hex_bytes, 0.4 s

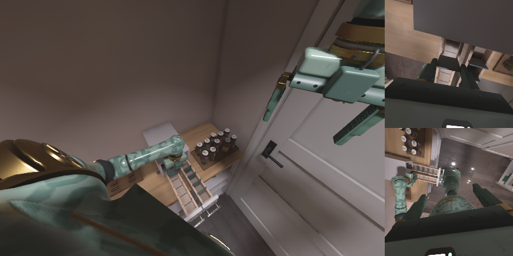R 210 169 180, 0 100 0, 85 0 -52, 110. L -100 659 339, -12 99 -8, 84 15 52, 55. Base. Head 32 45. Camera 1661, 0 70 71, 100 0 0

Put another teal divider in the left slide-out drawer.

8008008008008008000007FE7F682380A8207C3973800800800800800
